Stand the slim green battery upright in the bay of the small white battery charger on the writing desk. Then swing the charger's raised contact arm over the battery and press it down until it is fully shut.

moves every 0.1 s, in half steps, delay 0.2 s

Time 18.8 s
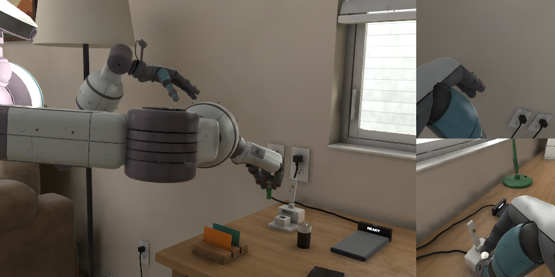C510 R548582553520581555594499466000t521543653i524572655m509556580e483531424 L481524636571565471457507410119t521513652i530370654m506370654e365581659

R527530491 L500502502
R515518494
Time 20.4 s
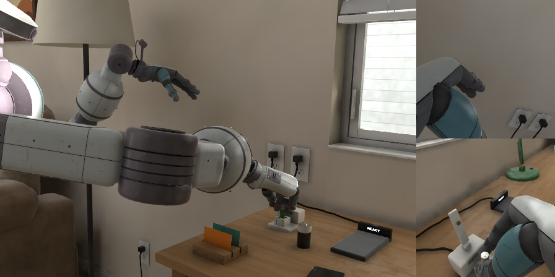C510 R555597550519581556595500469000t521543653i524572655m509556580e481538421 L481524636571565471457507410119t521513652i530370654m506370654e365581659

hold
hold
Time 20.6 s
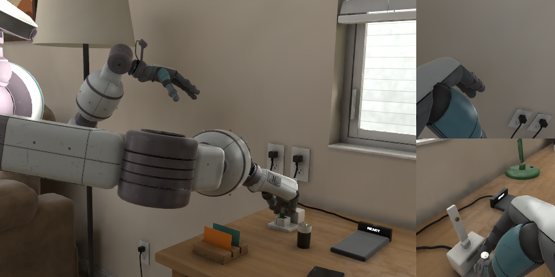C510 R555599550519581556595500469000t521543653i524572655m509556580e481540421 L481524635571565471457507410119t521513652i530370654m506370654e365581659

Rt500505499i501494499
Rt500502500i500498500
Rt500499500i500501500
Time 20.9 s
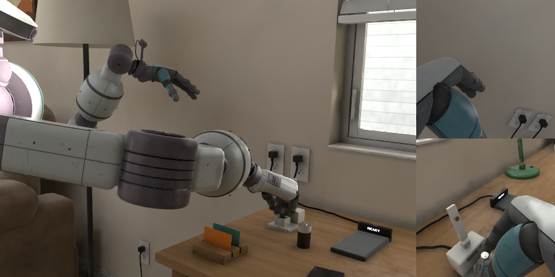C510 R555599550519581556595500469000t521543653i524572655m509556580e481540421 L481524636571565471457507410119t521513652i530370654m506370654e365581659

hold
Ri500501499
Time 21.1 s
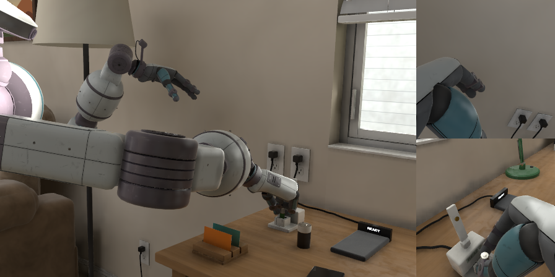C510 R555599550519581556595500469001t521543654i524573656m509556580e481540421 L481524636571565471457507410119t521513652i530370654m506370654e365581659

Rt501499500i500501500
Rt500497500i499503500
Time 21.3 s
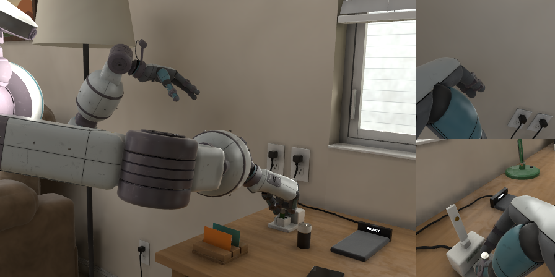C510 R555599550519581556595500469003t521542653i524574656m509556580e481540421 L481524636571565471457507410119t521513652i530370654m506370654e365581659

Rt500493500i499507500m500500502
Rt500491500i499509500m500501505
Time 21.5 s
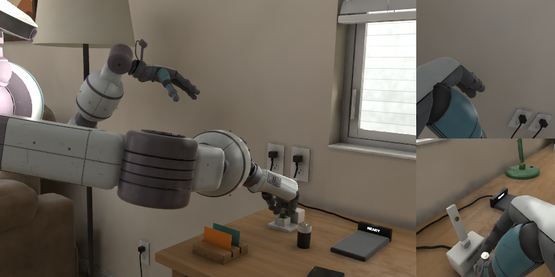C510 R555599550519581556595500469003t521541653i524575655m509556580e481540421 L481524636571565471457507410119t521513652i530370654m506370654e365581659

Rt500494500m500499508
Rm500500505
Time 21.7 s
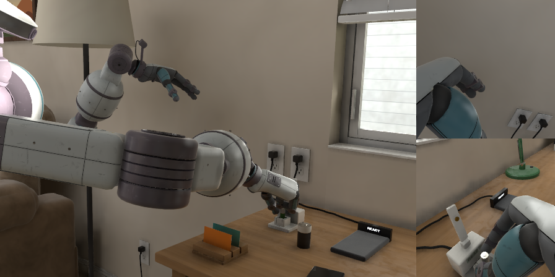C510 R555599550519581556595500469009t521538653i523578655m509556581e481540421 L481524636571565471457507410119t521513652i530370654m506370654e365581659

hold
Ri500500499m500500503
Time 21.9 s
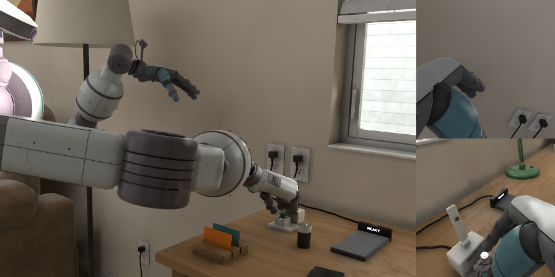C510 R555599550519581556595500469016t521533653i523583655m509555586e481540421 L481524636571565471457507410119t521513652i530370654m506370654e365581659

Ri500499499m500500503
hold
Rm500500502
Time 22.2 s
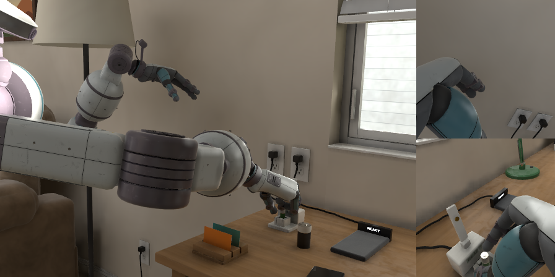C510 R555599550519581556595500469016t521533653i523584655m509555589e481540421 L481524636571565471457507410119t521513652i530370654m506370654e365581659

R500498500m500500502
R500486500
R500470502m500499502
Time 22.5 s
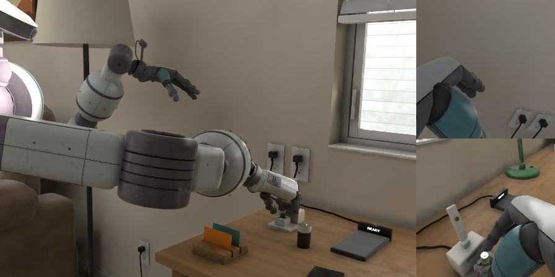C510 R555599550519581556595500469016t521533653i523583655m509555591e481540421 L481524636571565471457507410119t521513652i530370654m506370654e365581659

R502446504
R501428508
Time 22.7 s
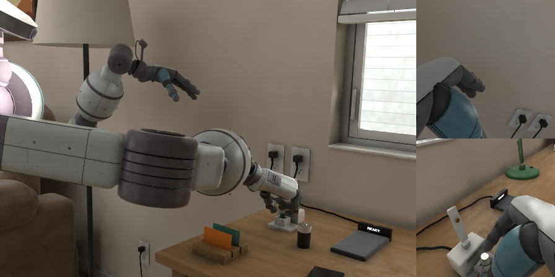C510 R556598550519581556595500469016t521533653i523583655m509555592e481539421 L481524636571565471457507410119t521513652i530370654m506370654e365581659

R504414519
R506412533
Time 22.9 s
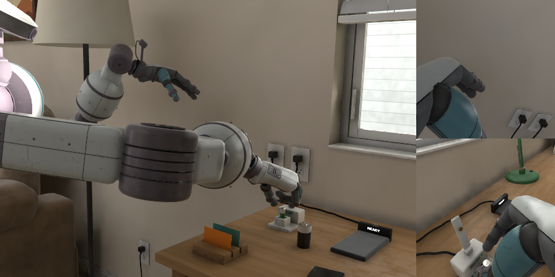C510 R556592550519581556595500468015t521533653i523583655m509554593e481537421 L481524636571565471457507410119t521513652i530370654m506370654e365581659

R511422546e510452548
R516442552
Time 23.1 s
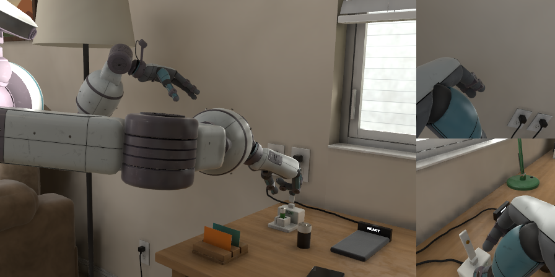C510 R556583552519581556595500469015t521533653i523583655m509554593e482533422 L481524635571565471457507410119t521513652i530370654m506370654e365581659

R528472556
R536502551
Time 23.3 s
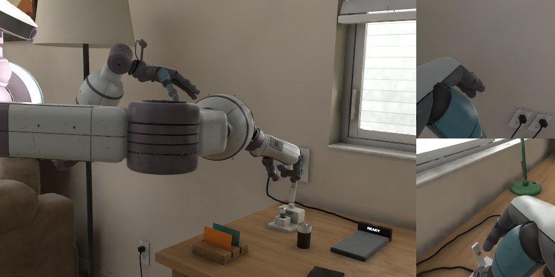C510 R557575557519581556595500469015t521533653i523583655m509554593e483528426 L481524635571565471457507410119t521513652i530370654m506370654e365581659

R530528534
R516538516
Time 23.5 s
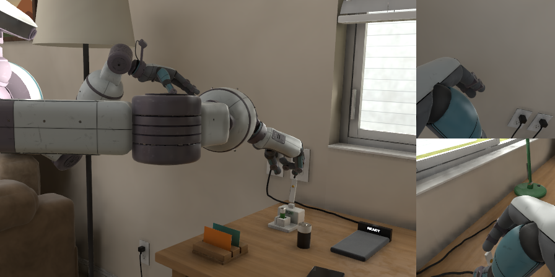C510 R560573563518581556595500469015t521533653i523583655m509554593e484525432 L481524635571565471457507410119t521513652i530370654m506370654e365580659

R506530503
hold
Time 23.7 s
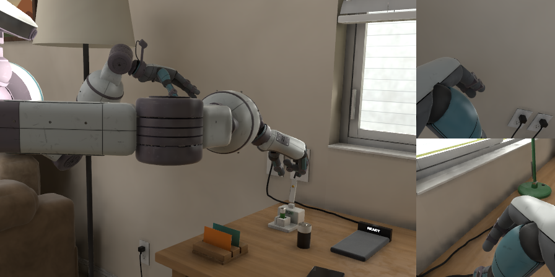C510 R563576566518581556595500469015t521533653i523583655m509554593e484527437 L481524636571565471457507410119t521513652i530370654m506370654e365580659

hold
hold
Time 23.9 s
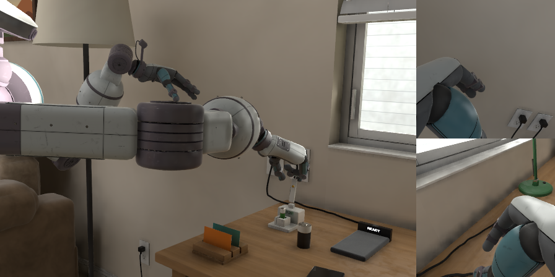C510 R564579566518581556595500469015t521533653i523583655m509554593e484529438 L481524636571565471457507410119t521513652i530370654m506370654e365581659

hold
R500502498
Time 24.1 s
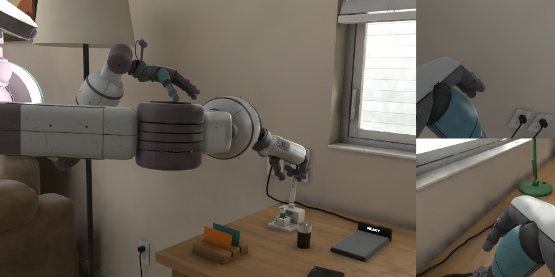C510 R563579566519581556595500469015t521533653i523583655m509554593e484529438 L481524636571565471457507410119t521513652i530370654m506370654e365581659

hold
R500502498
hold
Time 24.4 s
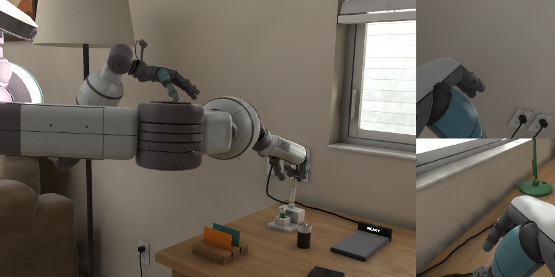C510 R564579566519581556595500469015t521533653i523583655m509554593e484529438 L481524636571565471457507410119t521513652i530370654m506370654e365581659

hold
hold
R493506491
